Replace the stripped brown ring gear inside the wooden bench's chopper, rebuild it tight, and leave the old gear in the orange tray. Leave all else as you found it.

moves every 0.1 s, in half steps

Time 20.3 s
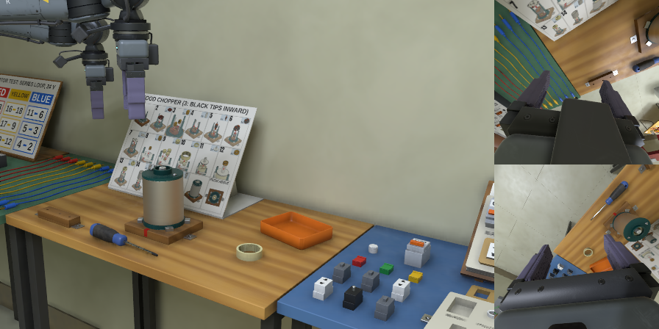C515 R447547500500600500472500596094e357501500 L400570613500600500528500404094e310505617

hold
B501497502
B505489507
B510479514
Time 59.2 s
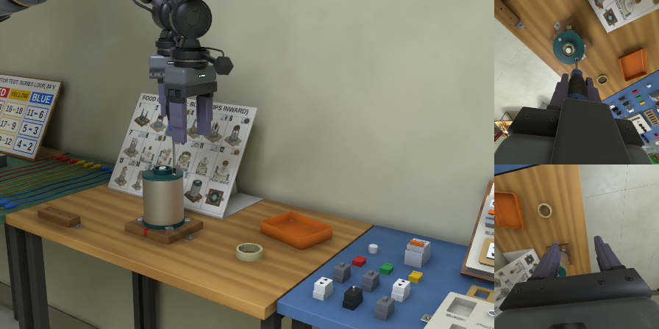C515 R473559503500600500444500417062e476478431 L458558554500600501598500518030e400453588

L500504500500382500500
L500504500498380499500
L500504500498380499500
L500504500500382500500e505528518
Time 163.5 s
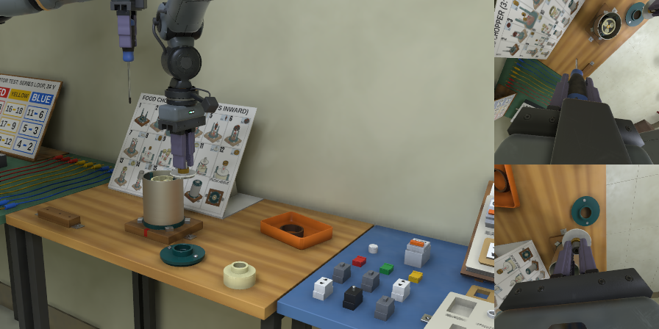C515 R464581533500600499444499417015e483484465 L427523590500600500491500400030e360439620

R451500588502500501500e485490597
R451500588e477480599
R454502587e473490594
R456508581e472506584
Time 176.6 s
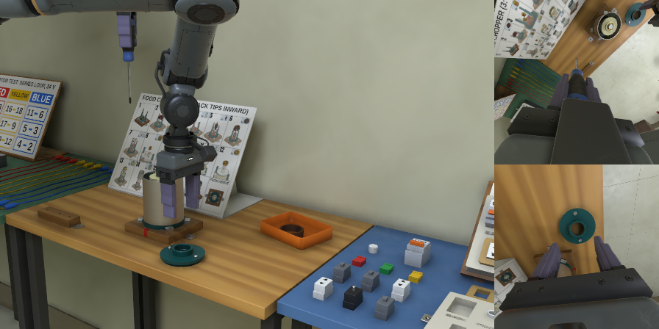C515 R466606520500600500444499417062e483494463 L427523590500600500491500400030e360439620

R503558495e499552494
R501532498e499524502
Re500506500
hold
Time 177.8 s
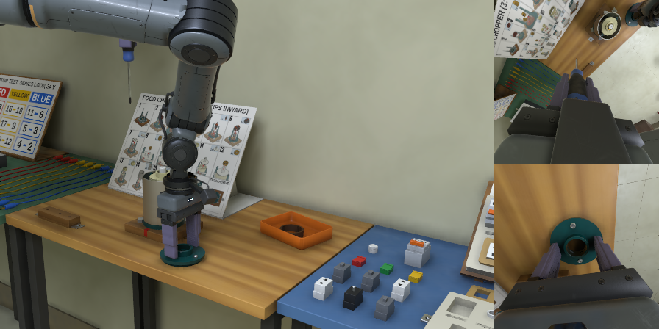C515 R466625520501600500444501417062e482508465 L427523590500600500491500400030e360439620

hold
hold
R500500500500500500468
hold
hold
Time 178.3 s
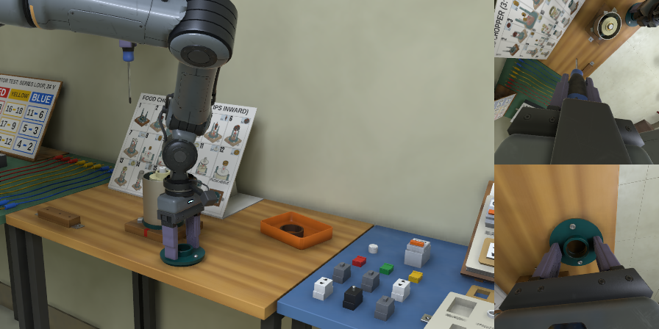C515 R466625519501600500444501417052e482508465 L427523590500600500491500400030e360439620

hold
hold
hold
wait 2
R500482500e503482499
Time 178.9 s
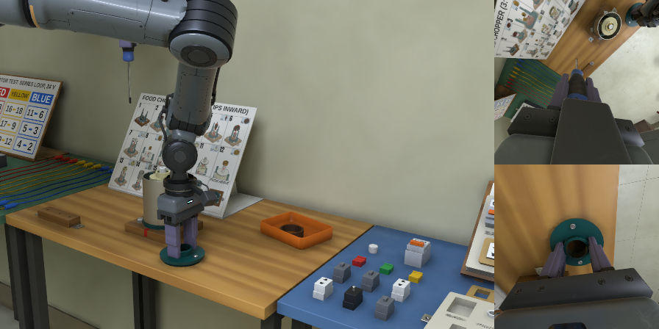C515 R466625519501600500444500417043e482508465 L427523590500600500491500400030e360439620

R500462500
R503436499
R500414500
R500402504
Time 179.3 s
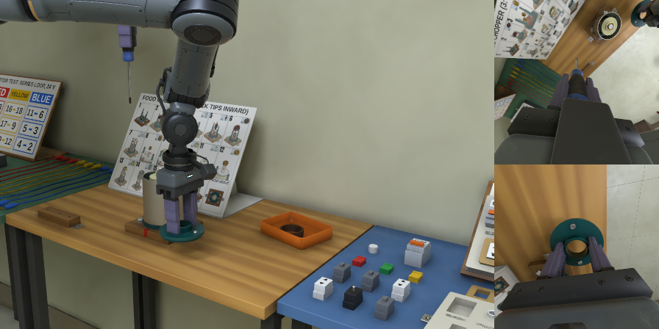C515 R466609519501600501444501417043e483500461 L427523590500600500491500400030e360439620

R495402511499500502500e502440494 Le500500500
R491404525e499442509
R484410540e496452528
R476426560e494460553
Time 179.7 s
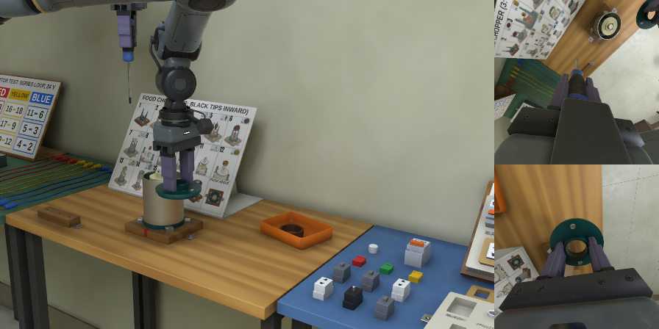C515 R463589526500600500444500417043e483488462 L427523589500600500491500400030e360439620

R469444578e491468573
R465464589e487480584
R462482592
R461494594
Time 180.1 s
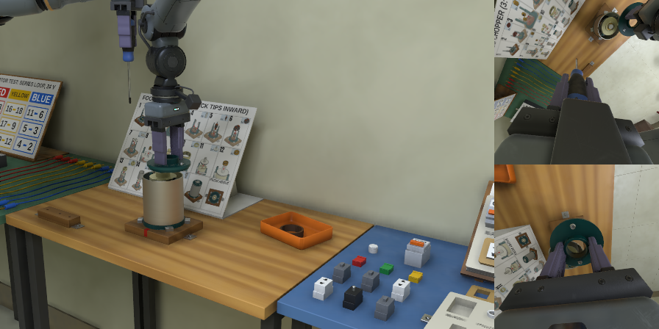C515 R455582546500600500444500417043e480483481 L427523590500600500491500400030e359439620

R464504591
R475522565
R486534534502502501500
R494524513
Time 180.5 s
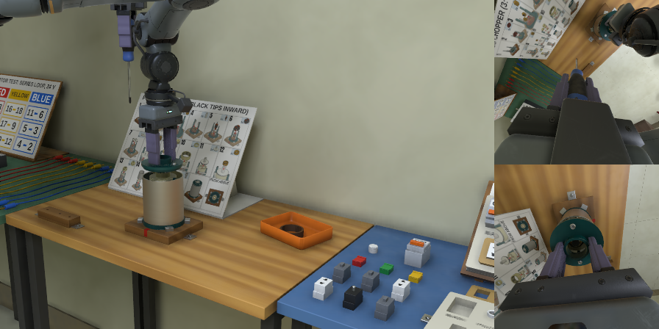C515 R450587558500600500444500417043e475487495 L427523590500600500491500400030e359439620

hold
R502500501
hold
R501502498
R500510500
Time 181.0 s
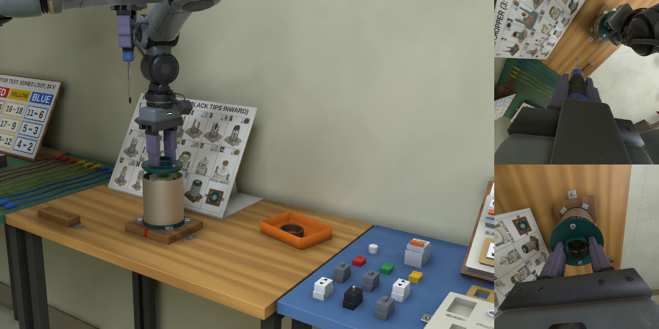C515 R451587558500600500444500417043e475488496 L427523590500600500491500400030e359439620

R500518500498500499500
R500518500
R500516500
R503516499
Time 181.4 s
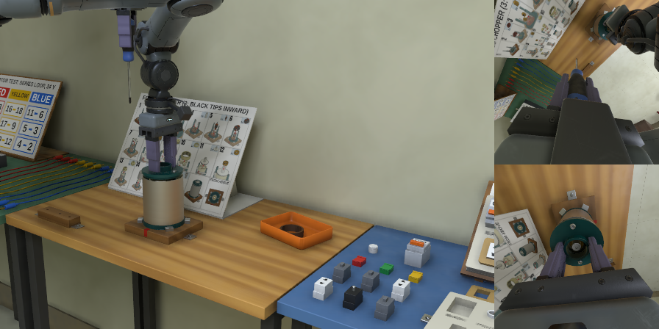C515 R451591558500600499444500417043e475490497 L427523590500600500491500400030e359439620

R502514501e502502501
R500508500e498500503
Re499498502
hold
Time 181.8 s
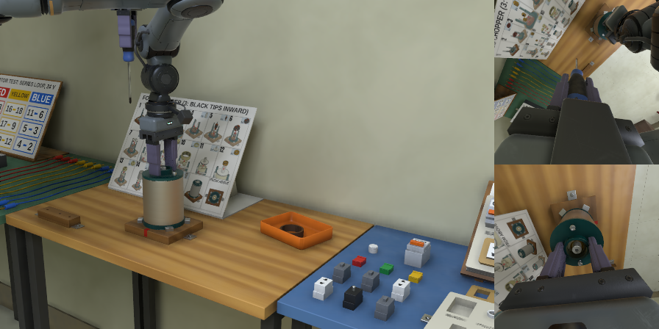C515 R451593558500600500444500417043e475491498 L427523590500600500491500400030e360439620

hold
R500504500500500500519
hold
hold
hold
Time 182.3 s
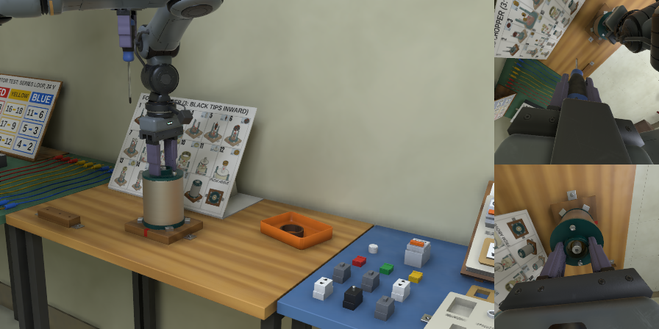C515 R451593558500600500444500417050e475490498 L427523590500600500491500400030e360439620

hold
hold
hold
hold
R498478499
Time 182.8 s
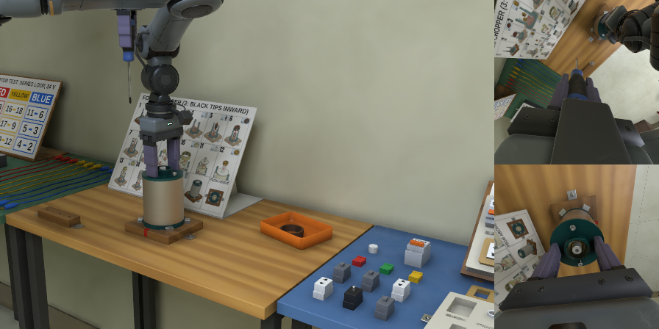C515 R451593558500600500444500417062e475491498 L427523590500600500491500400030e360439620

R499454497
R503438499
R502436501e497448493
R499436502e490432496
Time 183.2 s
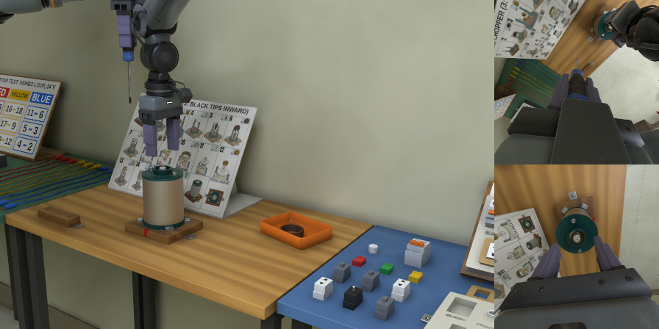C515 R451579558500600500443500417062e475482495 L427523590500600500491500400030e360439620

R499434502
R498434499
R500436496e493450486 L502500497
R510442478e495442471 L510516485501506498500
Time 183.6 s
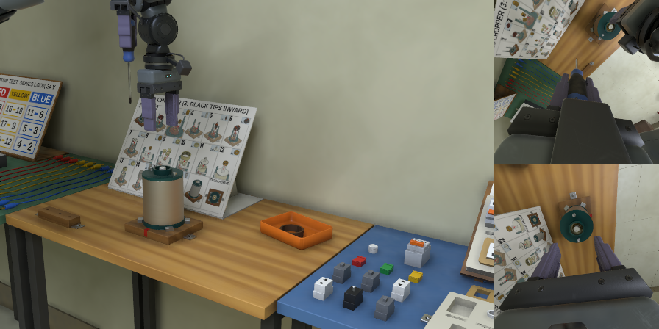C515 R451565557501600500444500417062e473470493 L428524589500600500491500400030e360439620

R519452455e505452448 L519534470499510497500
R530472427e517478425 L530550453498512499500
R539492409e524496406 L537560443500512500500
R542500401e521498397 L539566435500514500500
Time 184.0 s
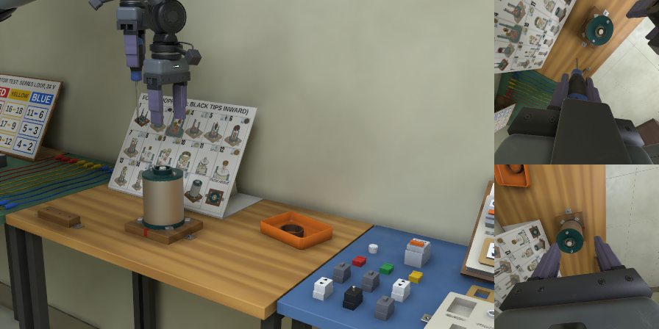C515 R458560540500600500443500418062e476464477 L434536578500600500481500402030e371443616

R540502400e513502397 L538566437500514500500
R539502402e508506394 L537566438500512500500
R541500403e501508391 L535564442499512497500
R542500401e493512391 L526556460499512497500
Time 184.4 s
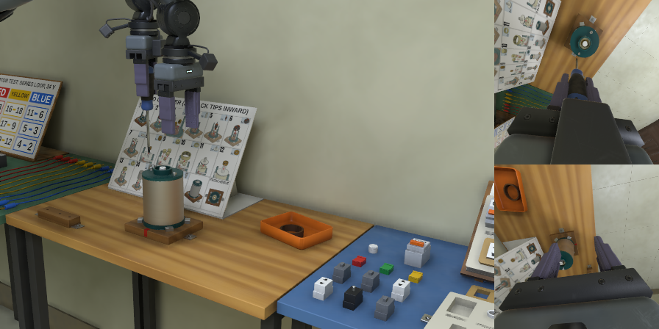C515 R467560518500600500444500417062e478465453 L442550565501600500471500404030e386450608

R540500404e487516397 L513546480500512500500
R532500421 L504526493
R523500441 L501508498
R512502470
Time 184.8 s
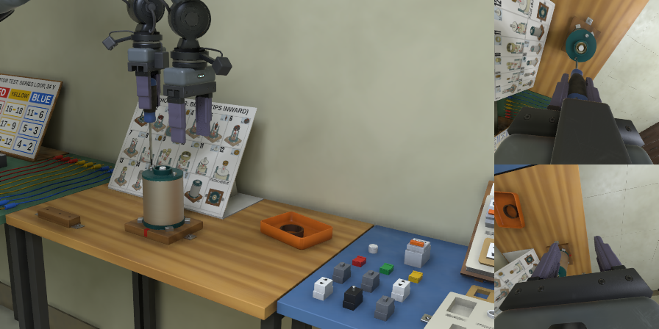C515 R473560502500600500443500418062e475469433 L443555563501600500468500405030e390454606

R505500492
hold
hold
L498502503
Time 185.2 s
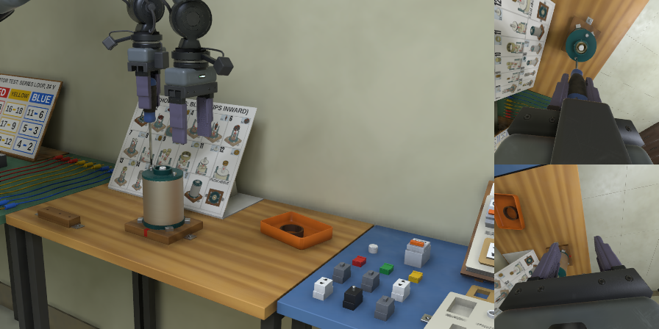C515 R473560502500600500444500417062e475469432 L443555563501600500468500405030e390454606

L498506506
L500510504
L500512500500508500500
L500508500501548498500e500490488
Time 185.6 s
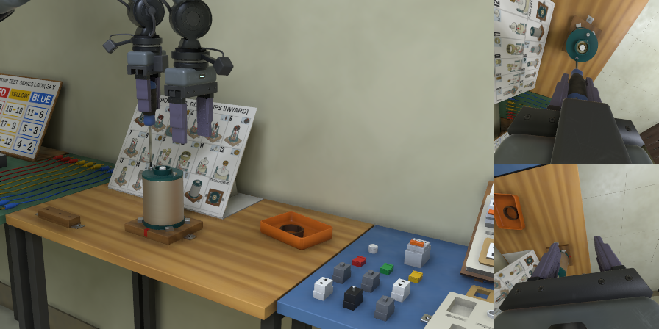C515 R473560502500600500443500417062e475469432 L443557564501600500461500408030e390455607

L500504500500590500500e497478482
L500504500500606500500
L499504497501610498500e498474477
L499504497501610498500
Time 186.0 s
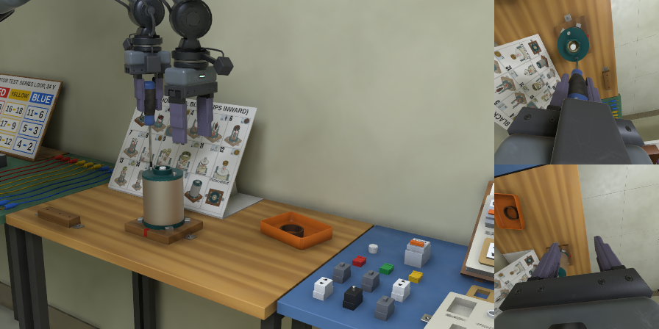C515 R473560502500600500444500417062e475469432 L443557564500600499407500464030e389449603

L500504500500610500500e497476475
L500504500498610499500
L498506499499612497500e497476472
L499504497501612498500
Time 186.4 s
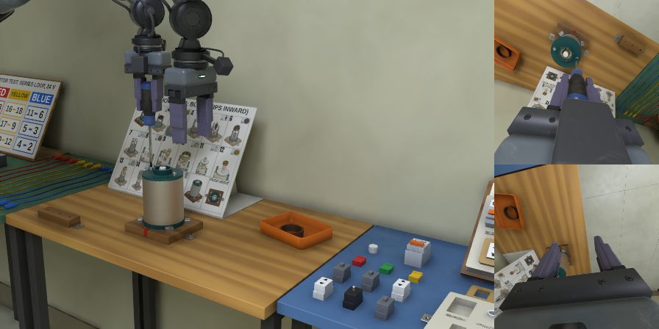C515 R473560502500600500444500417062e475469432 L443557564500600499411500546030e389444597

L499504497500610500500e501486477
L498504499500610500500e501492487
L498504499498610499500e501500498
L498504499500610500500e502500497
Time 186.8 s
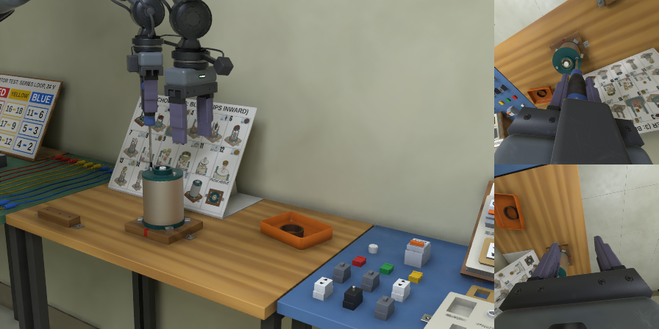C515 R473560502500600500444500417062e475469432 L443557564499600500475500597030e389441593

L500504500500610500500e501502498
L500504500500610500500e501500498
L499504502498610499500e501500498
L500504500498608499500e501502503
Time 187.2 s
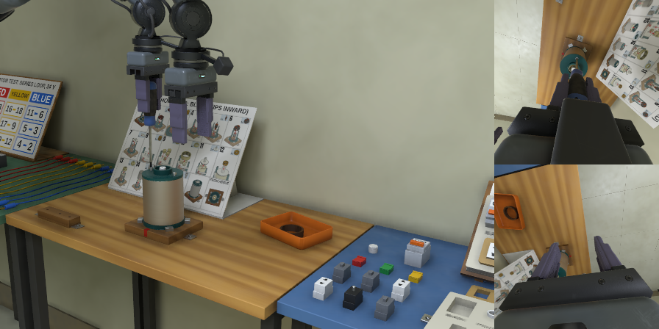C515 R473560502500600500444500417062e475469432 L443557564499600500556501583030e389441593

L498504499500608500500e502502501
L498504499500610500500e501500498
L500504500500610500500e502502501
L500504500500610500500
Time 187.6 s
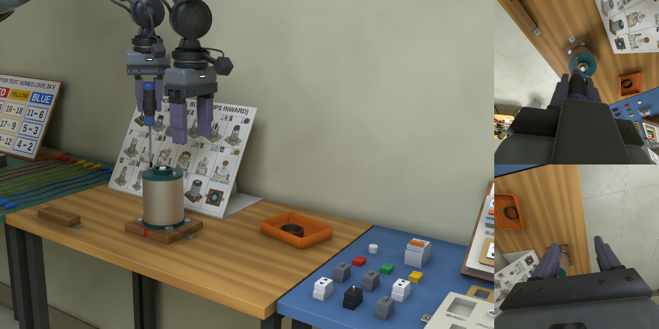C515 R473560502500600500443500417062e475469432 L443557564499600501599501514030e389441593

L500504500500610500500e500500500
L498504499500610500500
L500504500500602500500
L500504500500564500500
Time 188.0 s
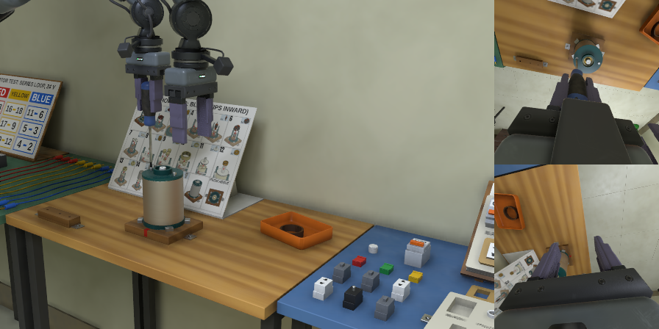C515 R473560502500600500444500417062e475469432 L443557564500600501584500446030e388439590

hold
hold
hold
L500496500500476500500
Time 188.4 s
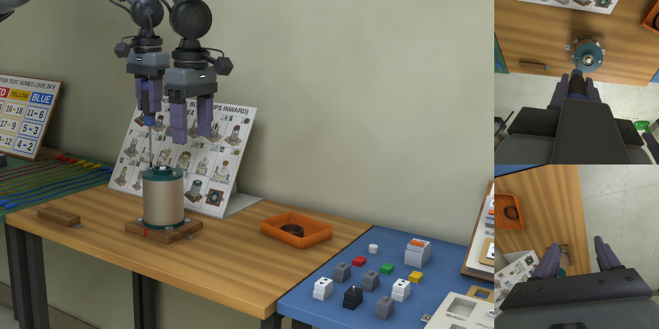C515 R473560502500600500443500417062e475469432 L443557564500600501580501440030e388439589

L498490499500450500500
L500490500500420500500
L499496502500396500500
L499500502500386500500
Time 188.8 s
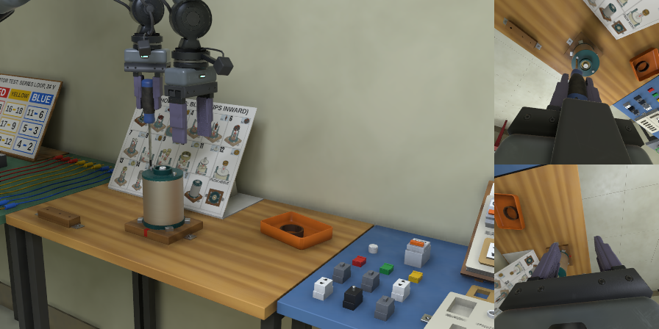C515 R473560502500600500444500417062e475469432 L443556564499600501600501502030e388442594

L500500500500384500500
L501500498500384500500
L500500500500384500500e504524524
L500500500500382500500
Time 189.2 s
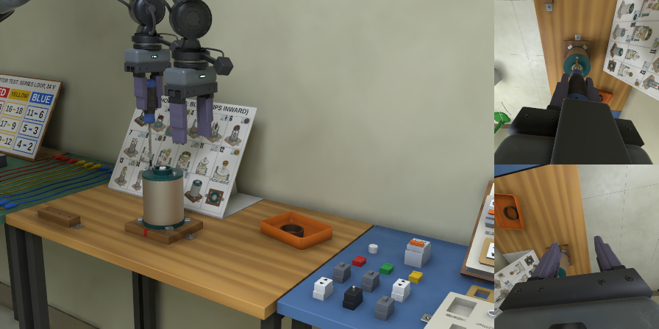C515 R473560502500600500443500417062e475469432 L443556564499600500560501580030e389448601

L500498500500382500500
L500500500502384501500
L500500500502384501500
L501500498500384500500e503524518
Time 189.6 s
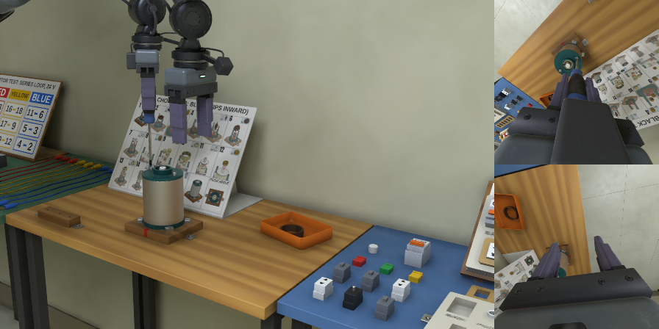C515 R473560502500600500443500417062e475469432 L443556564499600500475500597030e390455607

L501500498500384500500
L500500500500384500500
L500500500500384500500e502526515
L500500500500384500500
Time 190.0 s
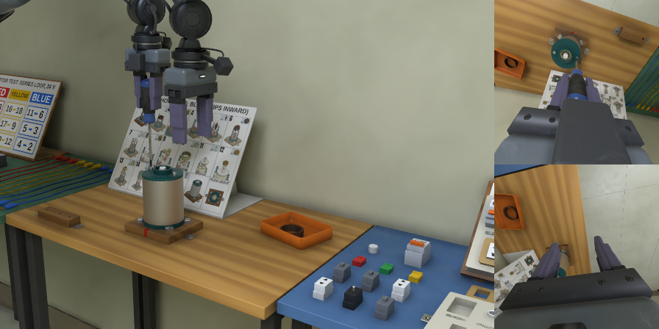C515 R473560502500600500443500417062e475469432 L443556564500600499409500541030e391461611

L502500501500384500500e504520509
L500500500500384500500e502502501
L500500500500382500500e499496497
L500500500500382500500e499494497
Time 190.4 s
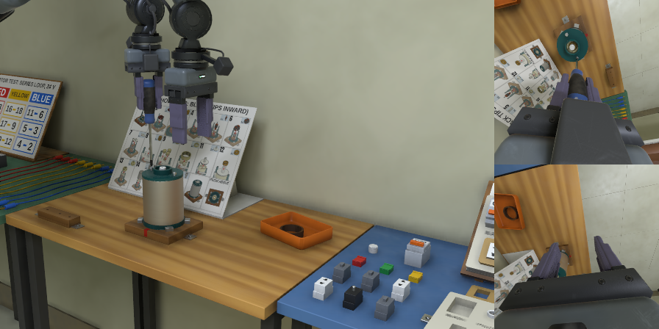C515 R473560502500600500443500417062e475469432 L443556564501600500411501454030e391463612

L500500500499388502500
L500506500499408502500
L500512500500440500500
L500508500500514500500
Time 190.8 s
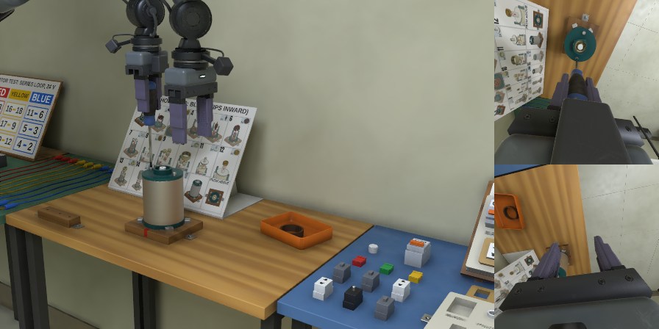C515 R473560502500600500443500417062e475469432 L443557564501600500448500415030e392466613

L500504500500582500500
L500502500500612500500
L498504499501618498500e496474488
L498504499501618498500
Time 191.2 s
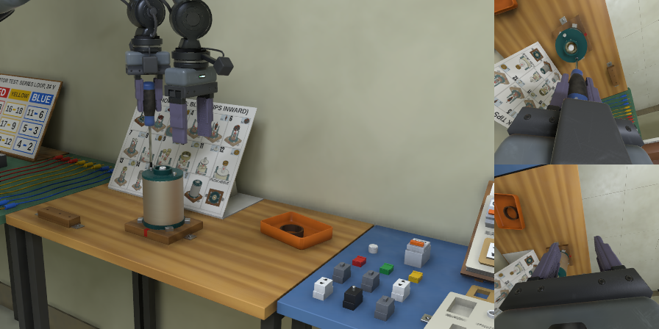C515 R473560502500600500444500417062e475469432 L443557564500600499402500481030e391462611

L500504500500618500500
L500504500500618500500e497472482
L498504499500616500500
R498500499 L498504499501618498500
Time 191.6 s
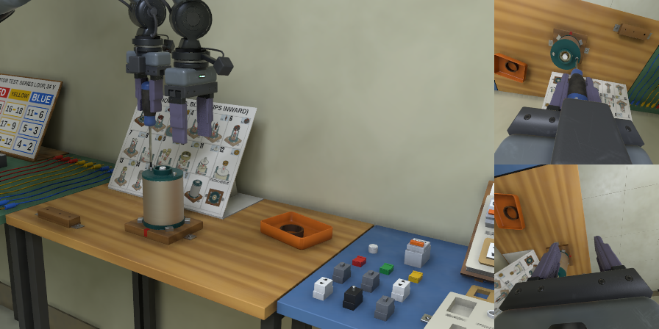C515 R473560502500600500444500417062e475469432 L443557564499600499424500565030e391456607

L498504499500618500500e497470479
L498504499500618500500
L498504499500618500500
L498504499500618500500e497472472
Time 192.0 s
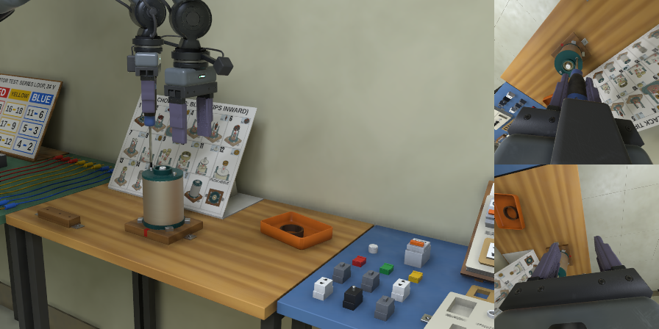C515 R473560502500600500443500417062e475469432 L443557564499600500504500600030e390450602

L498504499500616500500
L498504499500616500500
L498504499500618500500e497472467
L500504500500618500500
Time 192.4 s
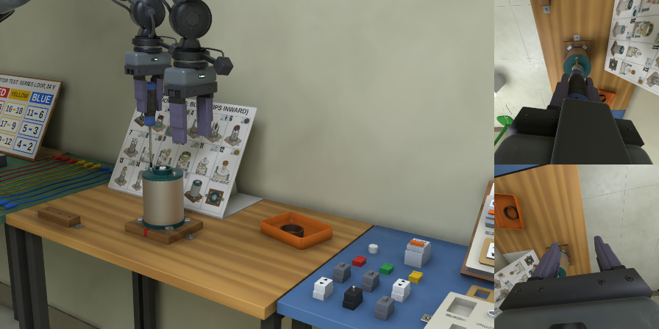C515 R473560502500600500444500417062e475469432 L443557564499600501580500559030e389444596

L500504500500616500500
L498504499500616500500e495474463
L498504499500618500500e497482472
L498504499500618500500e499490483
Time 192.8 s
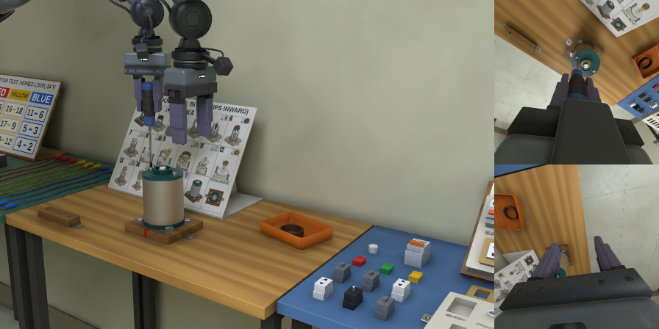C515 R473560502500600500443500417062e475469432 L443557564500600501597500474030e388439589

L500504500500608500500
L500504500500568500500
hold
hold
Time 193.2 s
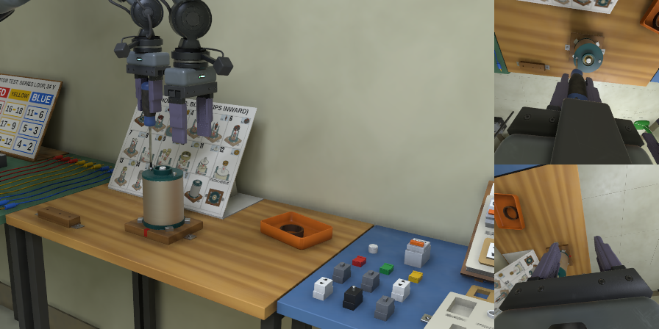C515 R473560502500600500443500417062e475469432 L443558564500600501578501438030e388437586

L500504500500500500500
hold
L498502499500496500500
L498496499501476498500e498510525
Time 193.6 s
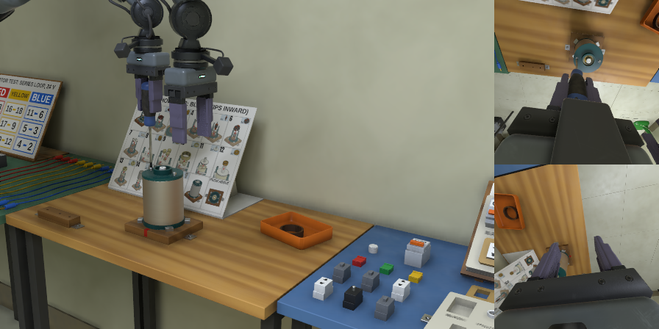C515 R473560502500600500443500417062e475469432 L443557564500600501580501440030e388437586

L499490502500450500500
L501490503497420501500
L500496500500396500500
L499500497500386500500
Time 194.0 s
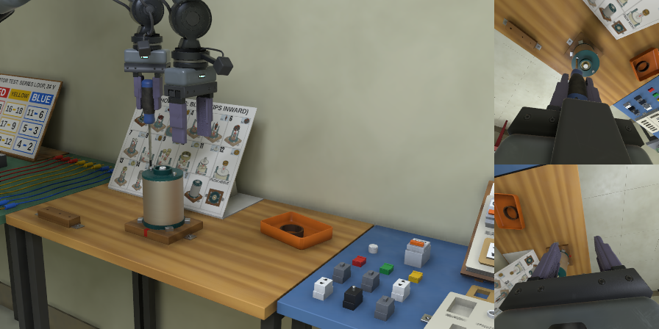C515 R473560502500600500444500417062e475469432 L443556564499600501600500502030e388441594

L501498498500382500500
L502498501500384500500
L500500500500384500500
L498500499500384500500
